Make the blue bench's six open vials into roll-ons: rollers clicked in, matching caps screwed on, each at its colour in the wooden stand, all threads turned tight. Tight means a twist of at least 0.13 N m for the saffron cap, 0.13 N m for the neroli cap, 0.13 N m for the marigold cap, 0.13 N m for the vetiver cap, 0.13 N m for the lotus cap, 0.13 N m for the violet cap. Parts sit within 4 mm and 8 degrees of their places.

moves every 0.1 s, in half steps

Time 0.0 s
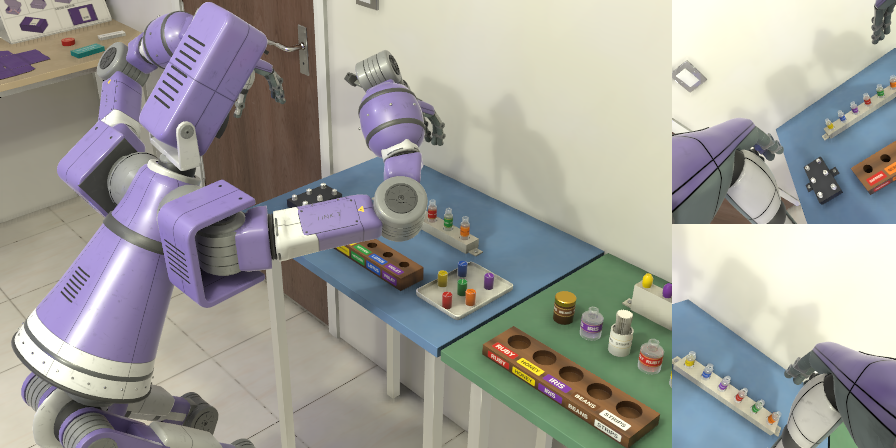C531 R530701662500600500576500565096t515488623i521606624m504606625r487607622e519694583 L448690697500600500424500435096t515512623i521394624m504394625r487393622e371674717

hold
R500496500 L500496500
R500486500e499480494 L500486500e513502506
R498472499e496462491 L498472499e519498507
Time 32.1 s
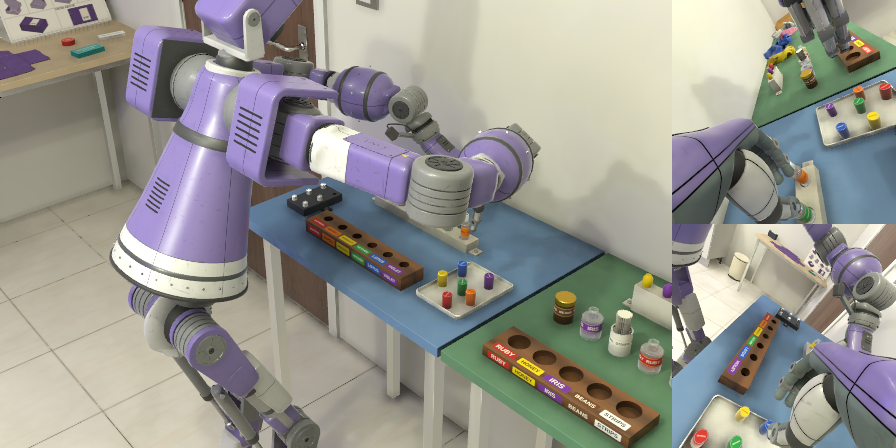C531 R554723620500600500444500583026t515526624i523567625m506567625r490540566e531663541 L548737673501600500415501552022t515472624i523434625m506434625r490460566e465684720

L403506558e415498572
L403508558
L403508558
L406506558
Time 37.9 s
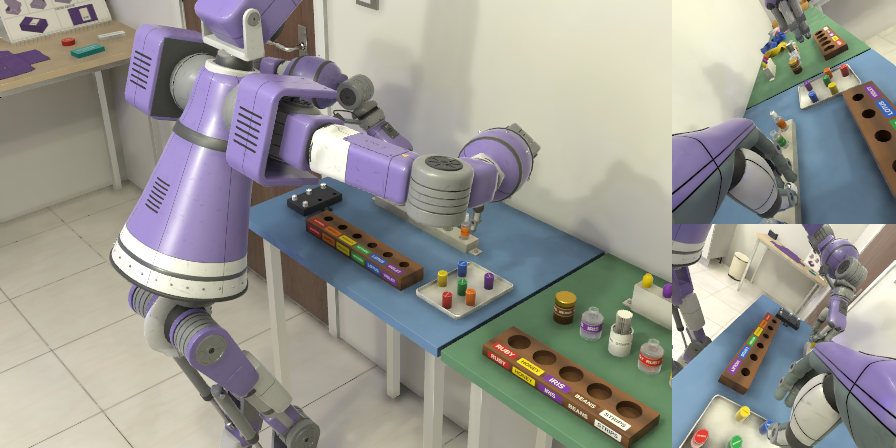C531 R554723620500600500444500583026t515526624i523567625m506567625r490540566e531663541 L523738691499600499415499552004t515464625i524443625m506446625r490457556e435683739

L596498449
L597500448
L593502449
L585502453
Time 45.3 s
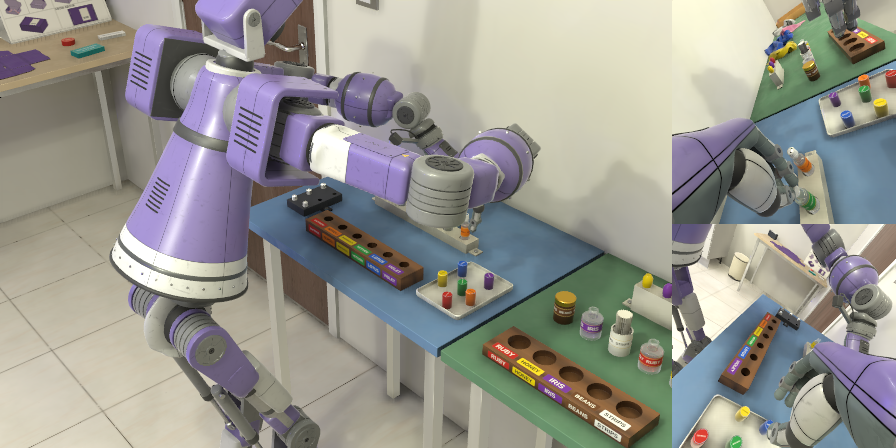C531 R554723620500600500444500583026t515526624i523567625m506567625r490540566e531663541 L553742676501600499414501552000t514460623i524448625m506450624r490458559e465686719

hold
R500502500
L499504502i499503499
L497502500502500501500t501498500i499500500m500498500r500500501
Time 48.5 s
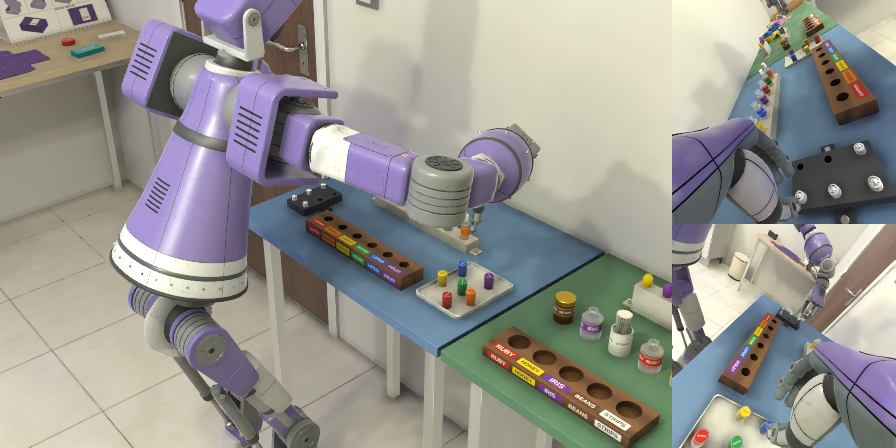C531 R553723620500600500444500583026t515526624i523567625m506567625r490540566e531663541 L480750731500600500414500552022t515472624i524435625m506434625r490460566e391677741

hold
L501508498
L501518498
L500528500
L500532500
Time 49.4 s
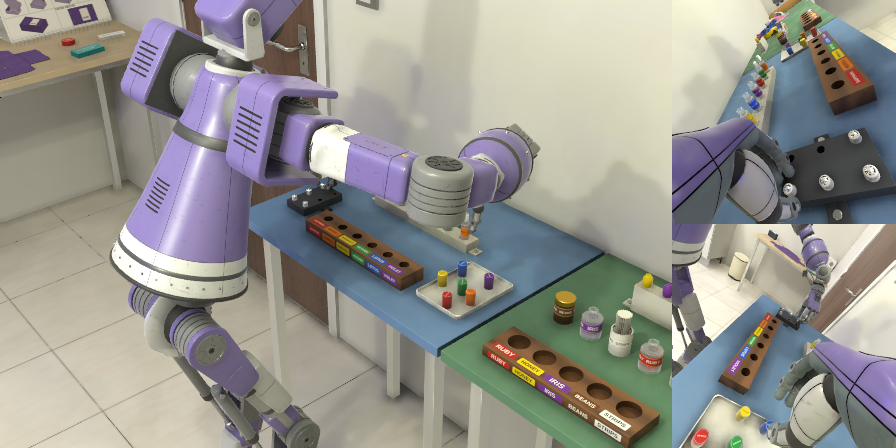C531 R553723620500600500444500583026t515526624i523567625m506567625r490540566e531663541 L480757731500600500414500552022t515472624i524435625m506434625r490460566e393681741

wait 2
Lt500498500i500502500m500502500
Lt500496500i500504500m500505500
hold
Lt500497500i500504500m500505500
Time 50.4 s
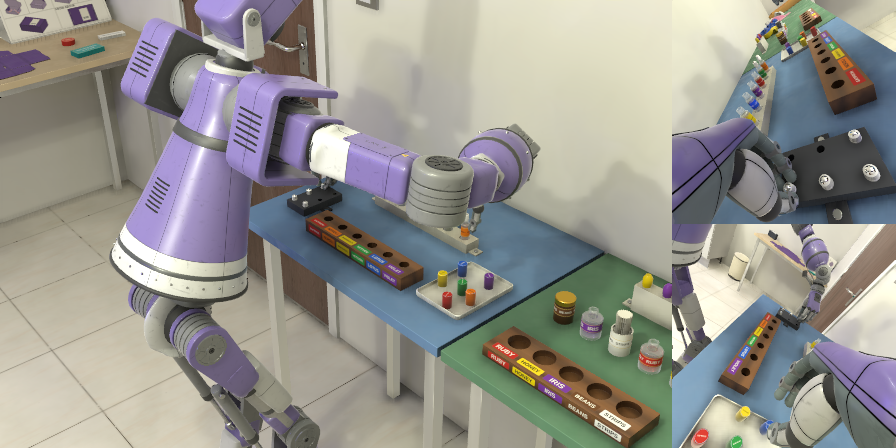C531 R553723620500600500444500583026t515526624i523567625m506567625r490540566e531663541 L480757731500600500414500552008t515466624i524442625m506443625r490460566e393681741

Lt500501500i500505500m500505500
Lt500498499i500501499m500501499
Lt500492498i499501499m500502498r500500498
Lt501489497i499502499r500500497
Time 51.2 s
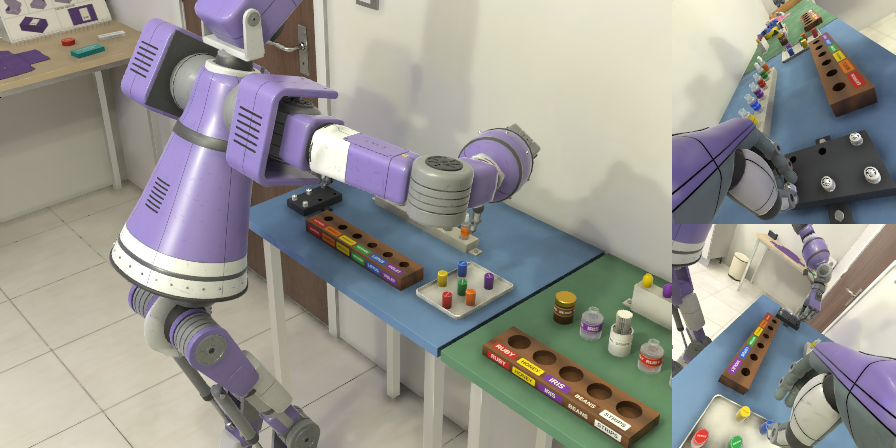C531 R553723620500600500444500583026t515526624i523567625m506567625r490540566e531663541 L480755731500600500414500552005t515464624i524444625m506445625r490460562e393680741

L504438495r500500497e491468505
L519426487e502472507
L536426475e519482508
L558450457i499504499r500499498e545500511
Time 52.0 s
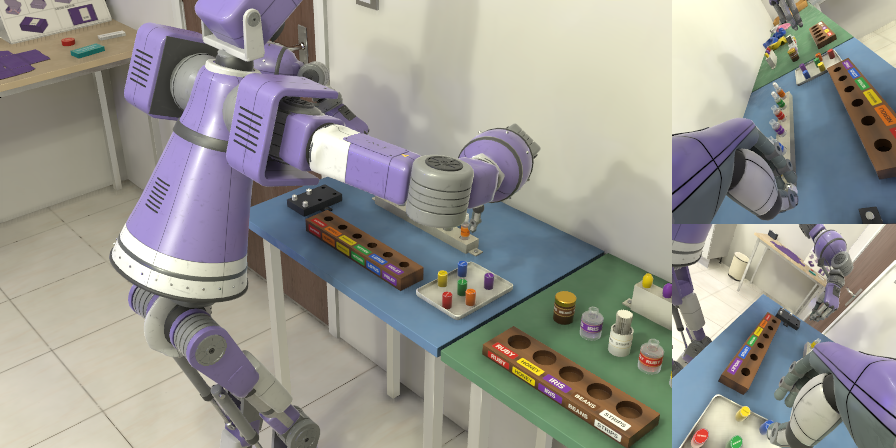C531 R553723620500600500444500583026t515526624i523567625m506567625r490540566e531663541 L500738717500600500414500552005t516465624i524444625m506445625r490458557e409678744

L582500441
L582500441m500503499r500499499
L585500440e592510482
L582500441501500498500e590506478
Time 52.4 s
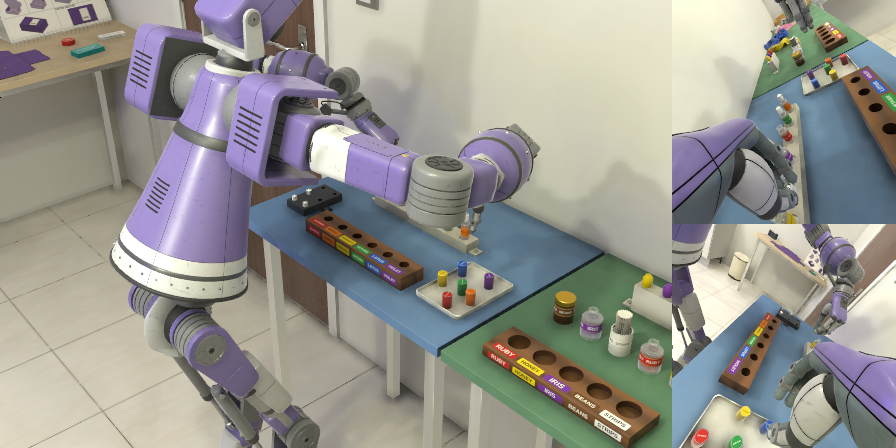C531 R553723620500600500444500583026t515526624i523567625m506567625r490540566e531663541 L517738705499600500414500552005t516464624i524444625m506446625r490457556e427682741

L583500439e591506471
L582502441e589508464
L580500444
L574502447
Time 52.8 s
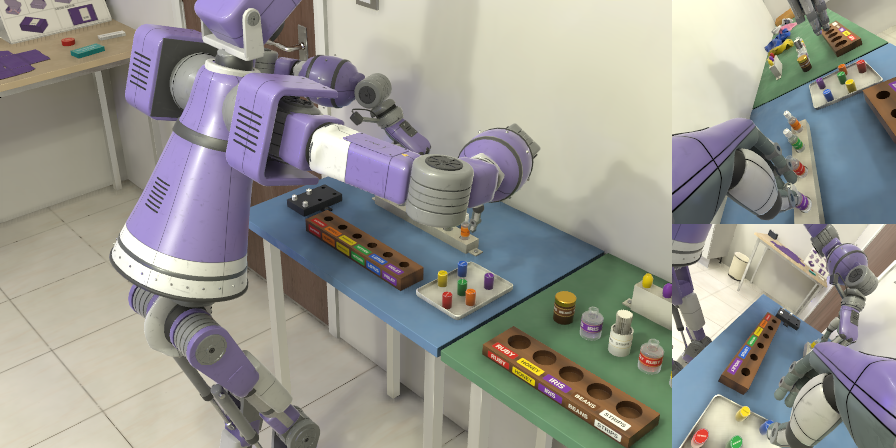C531 R553723620500600500444500583026t515526624i523567625m506567625r490540566e531662541 L534738693500600500414500552005t516464624i524444626m506446625r490457556e446683734

L562504455
L544510469
L526516480
L512514492
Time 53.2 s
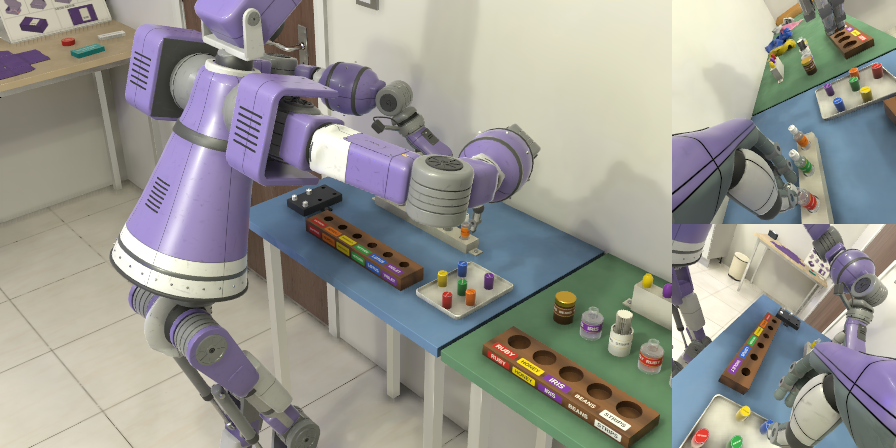C531 R553723620500600500444500583026t515526624i523567625m506567625r490540566e531662541 L544740685500600500414500552005t516464624i524444626m506446625r490457556e456685727

hold
hold
hold
L499500502t501488496i499507497m500505497
L499502502t501487495i498508497m500506497
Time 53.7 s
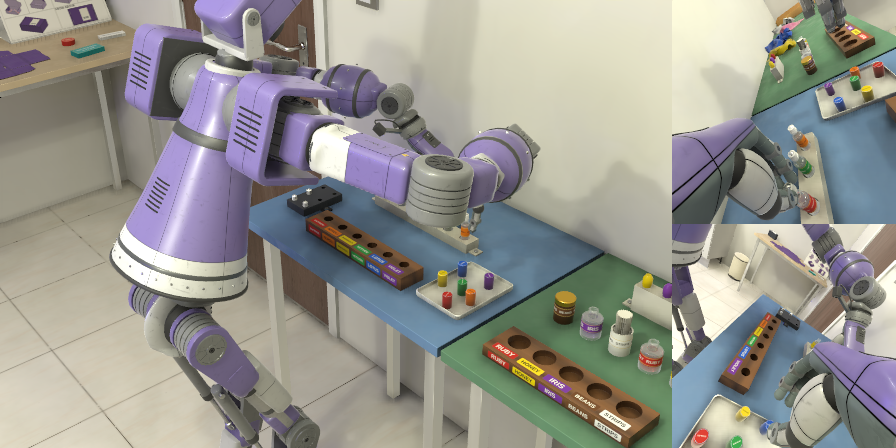C531 R553723620500600500444500583026t515526624i523567625m506567625r490540566e531662541 L544741685500600500414500552004t516464624i524444625m506446625r490457556e456685727

L499506502t501486495
L499510502
L500512500
L500512500
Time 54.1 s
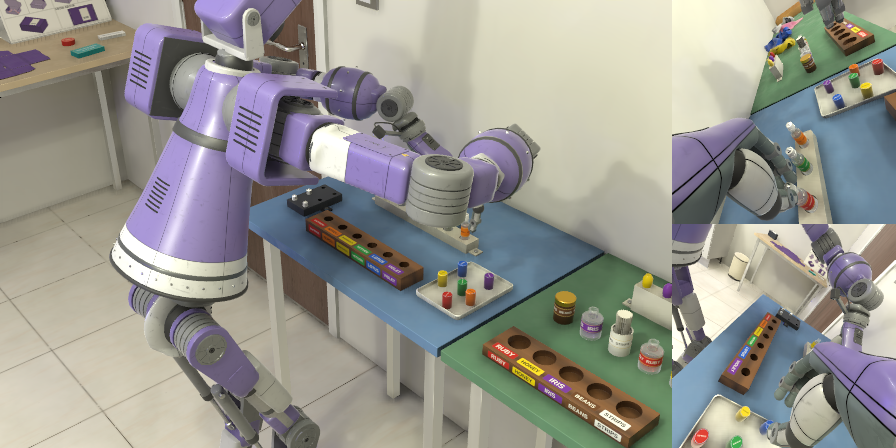C531 R553723620500600500444500583026t515526624i523567625m506567625r490540566e531662541 L544743685500600500414500552004t516464624i524444625m506446625r490457556e456686727

L500512500
L499512502
L499514502
L499518502
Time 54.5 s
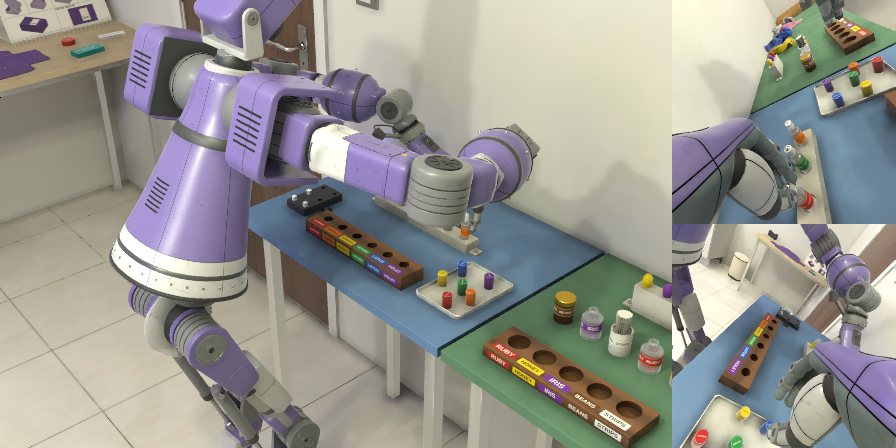C531 R553723620500600500444500583026t515526624i523567625m506567625r490540566e531662541 L544744686501600500414501552004t516464624i524444625m506446625r490457556e456687726

L496520502
L495524503
L495528503
hold
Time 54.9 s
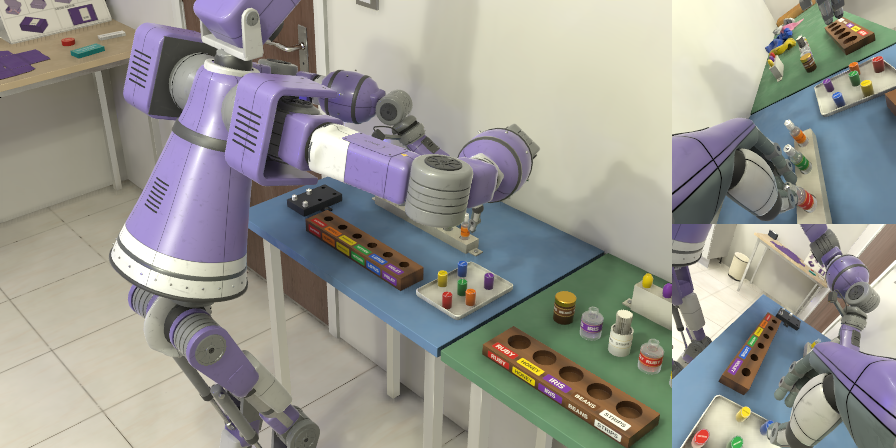C531 R553723620500600500444500583026t515526624i523567625m506567625r490540566e531662541 L544744686502600500414502552004t515464624i523445625m506447624r490457556e455687726

hold
hold
L497512503
L499502502
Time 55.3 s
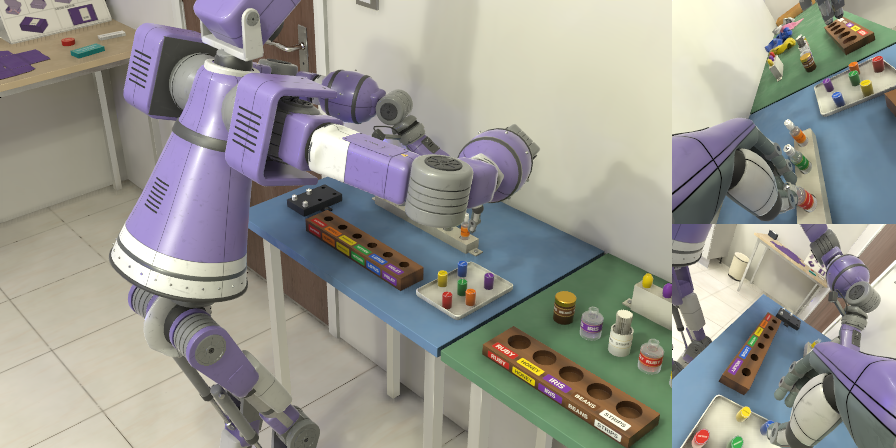C531 R553723620500600500444500583026t515526624i523567625m506567625r490540566e531662541 L544744686501600500414501552004t515464624i523445625m506446624r490457556e456687726

L500500500
Lm500506498
hold
hold
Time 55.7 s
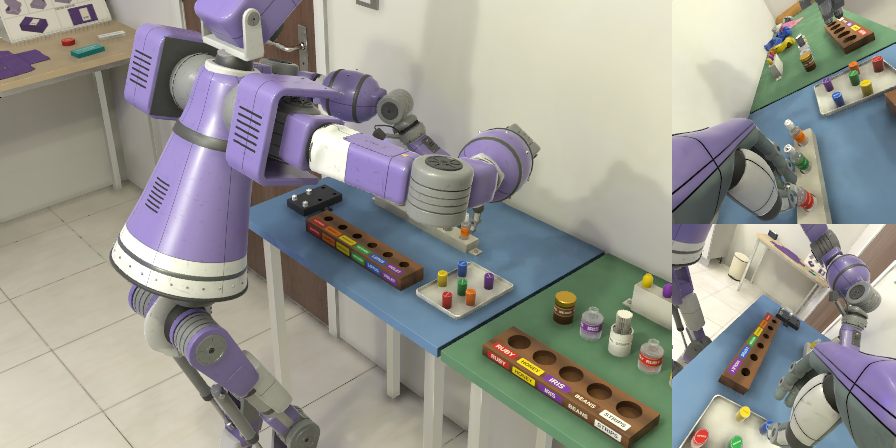C531 R553723620500600500444500583026t515526624i523567625m506567625r490540566e531662541 L544744686500600500414500552004t516464624i524444625m507446625r490457556e456687726

Lt501490497i499506498m499505498
L500502500t500496499i500502499m500502499
Lt500501500i500499500m500499500
L500500500t500501500i500498500m500498500
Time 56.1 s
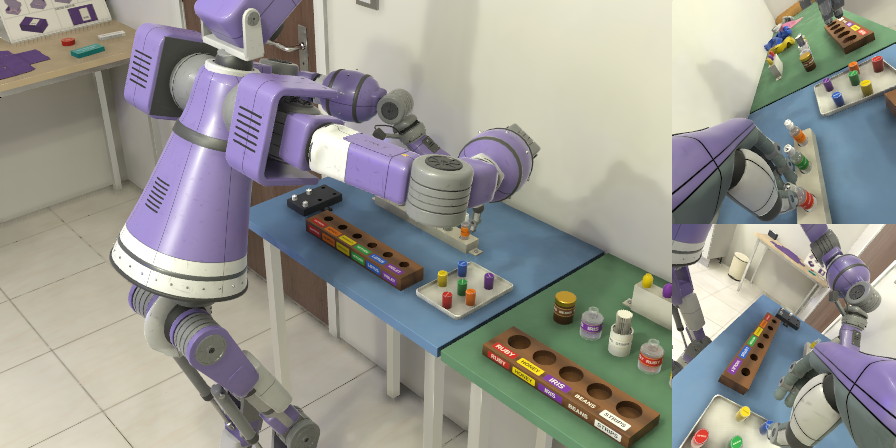C531 R553723620500600500444500583026t515526624i523567625m506567625r490540566e531662541 L544744686500600500414500552006t516466624i524443625m506446625r490457556e456687726

Lt500502500i499498500m500497500
Lt500502500i500498500m500497500
Lt500505500i500493500m500492500r500501502
Lt500506500i500493500m500491500r500501505
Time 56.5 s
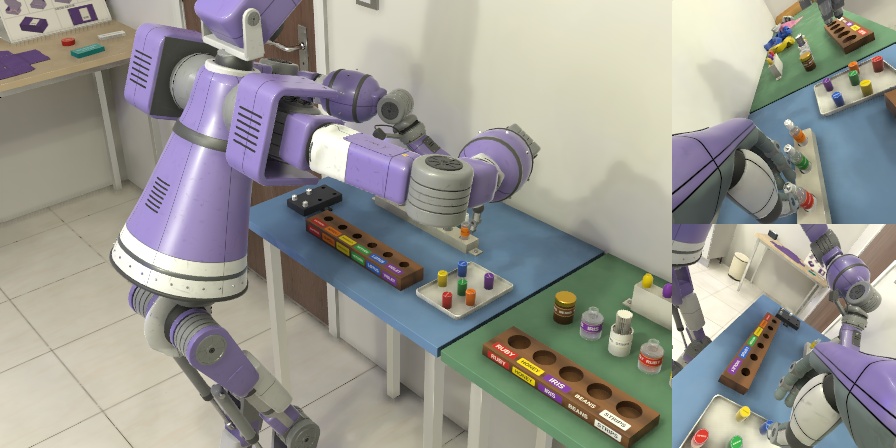C531 R553723620500600500444500583026t515526624i523567625m506567625r490540566e531662541 L544744686500600500414500552015t515469624i524439625m506440625r490458557e456687726

Lt500503500r500503506
Lr500502506
Lr500501505
Lr500500504
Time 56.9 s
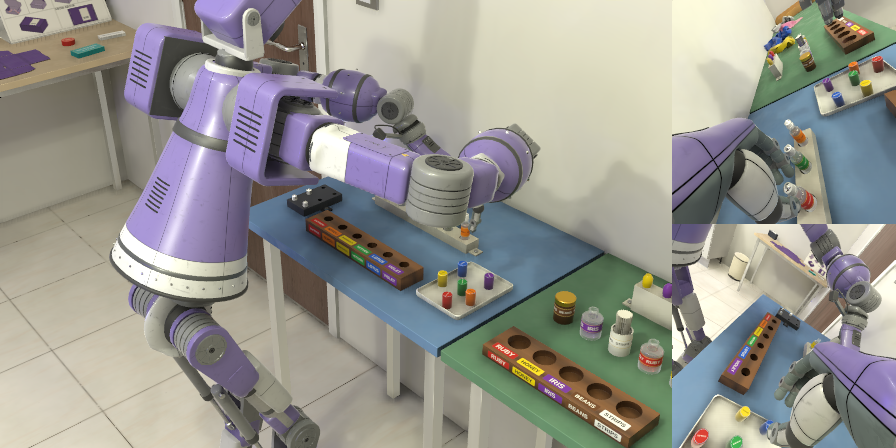C531 R553723620500600500444500583026t515526624i523567625m506567625r490540566e531662541 L544744686500600500414500552022t515471624i524435625m506435625r490460564e456687726

hold
hold
L500496500
L500482500e502484507
L496466502
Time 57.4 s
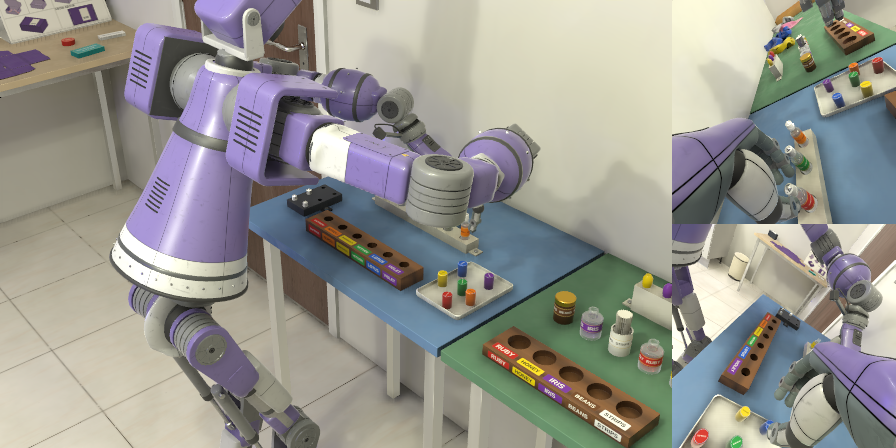C531 R553723620500600500444500583026t515526624i523567625m506567625r490540566e531662541 L544743686500600500414500552022t515471624i524435625m506435625r490460566e456686727

L474462507
L448468517
L422484526
L408498531
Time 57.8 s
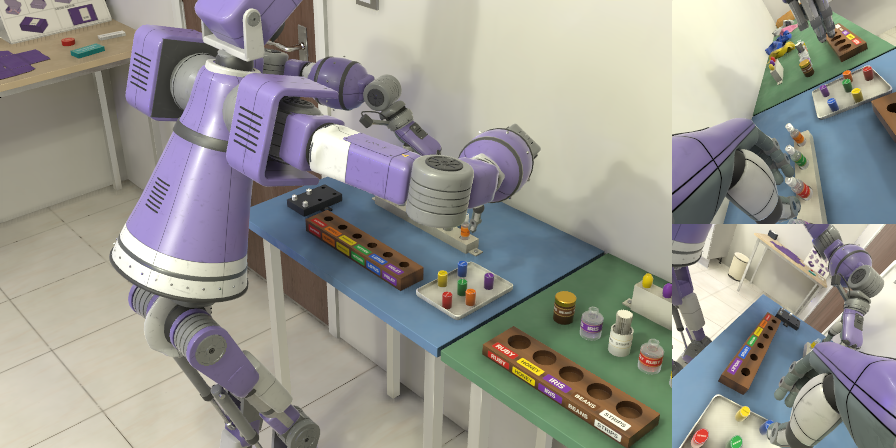C531 R554723620500600500444500583026t515526624i523567625m506567625r490540566e531662541 L535736689501600501414500552022t515471624i524435625m506435625r490460566e448683733

L401508530
L398508530e404492538
L398508530
L401508530
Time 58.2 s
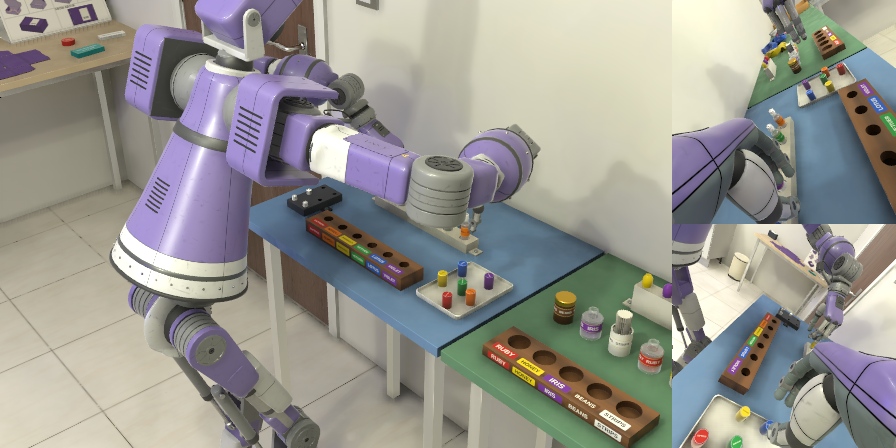C531 R553723620500600500444500583026t515526624i523567625m506567625r490540566e531663541 L514738695501600501414500551022t515471624i524435625m506435625r490460566e428682741

L401508530
L399508531
L399508531
L399508531
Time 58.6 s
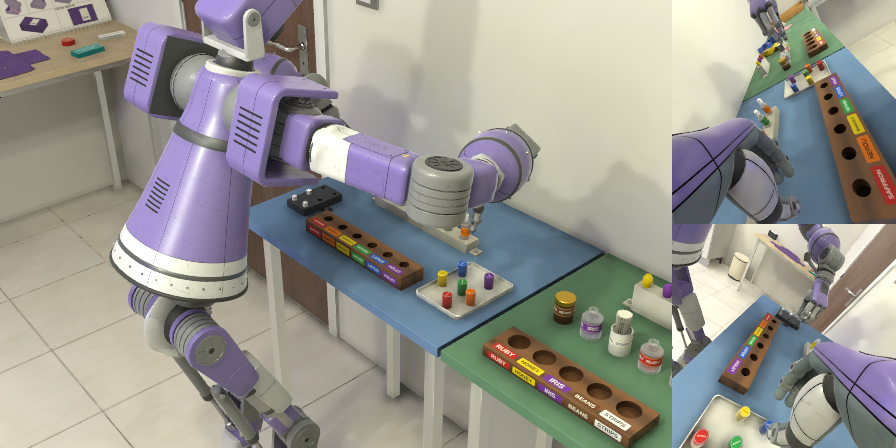C531 R553723620500600500444500583026t515526624i523567625m506567625r490540566e531663541 L493739701501600500414500552022t515471624i524435625m506435625r490460566e406679743

L401508530
L403512530
L421526523
L441540519
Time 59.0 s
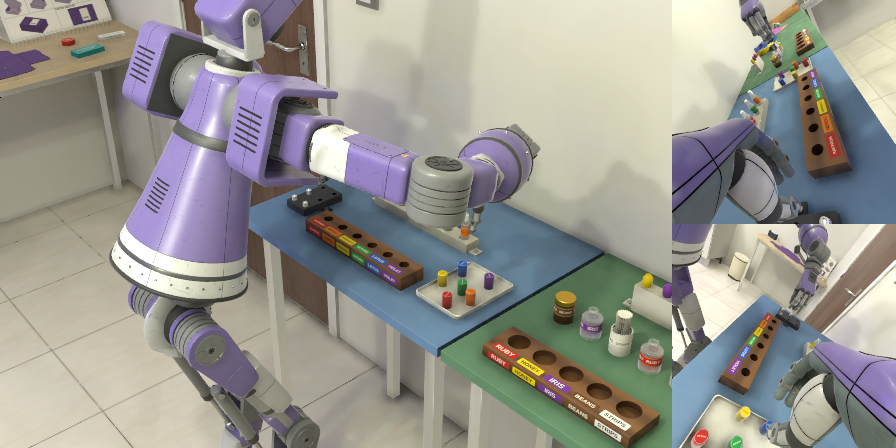C531 R553723620500600500444500583026t515526624i523567625m506567625r490540566e531663541 L474742707501600500414500552022t515471624i524435625m506435625r490460566e386674740

L466544511
L485536506
L497520500
hold
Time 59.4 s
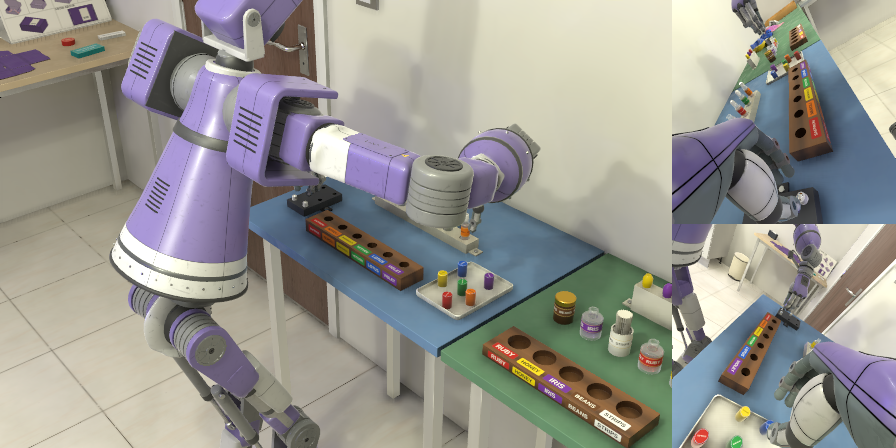C531 R553723620500600500444500583026t515526624i523567625m506567625r490540566e531663541 L469749708500600500414500552022t515471624i524435625m506435625r490460566e383674739

hold
hold
L502510501
L502520501
L500528500
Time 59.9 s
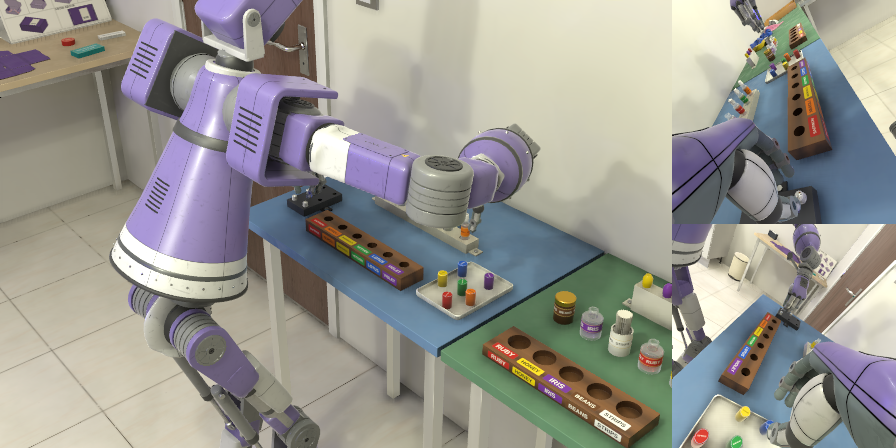C531 R553723620500600500444500583026t515526624i523567625m506567625r490540566e531663541 L470751709500600500414500552022t515471624i524435625m506435625r490460566e384675739

L500532500e513506503
L500530500
L499522502
L498512499
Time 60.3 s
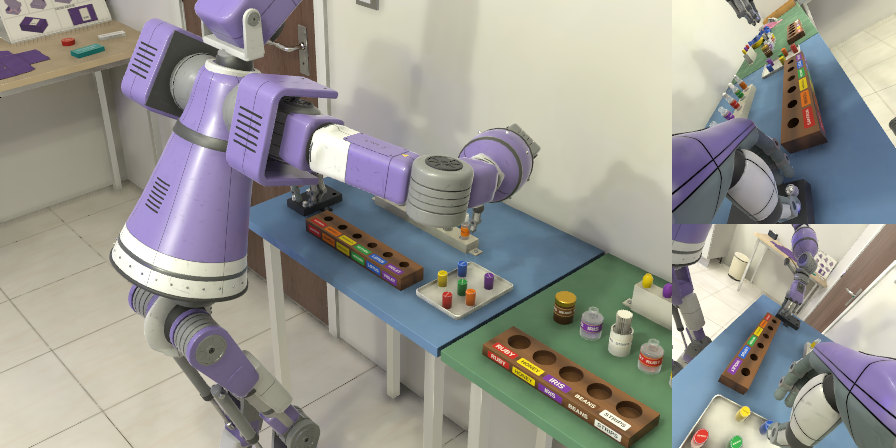C531 R554723620500600500444500583026t515526624i523567625m506567625r490540566e531662541 L470757709500600500414500552022t515471624i524435625m506435625r490460566e386677740

L500504500
hold
hold
Lt500498500i500503500m500502500
Lt500496500i500505500m500504500
